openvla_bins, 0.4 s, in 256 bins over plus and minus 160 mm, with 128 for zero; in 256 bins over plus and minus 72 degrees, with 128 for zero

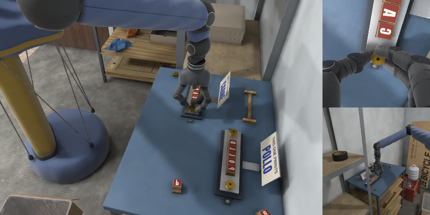R 117 -11 1026, 0 71 70, 100 6 -6, 13, tips 0 -20 174, 15 7 173, -15 25 178. Base. Camera 761, -1 -71 -70

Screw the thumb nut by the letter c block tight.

128 117 118 128 127 127 30 128 128 128 128 132 129 128 127 129 128 128 128
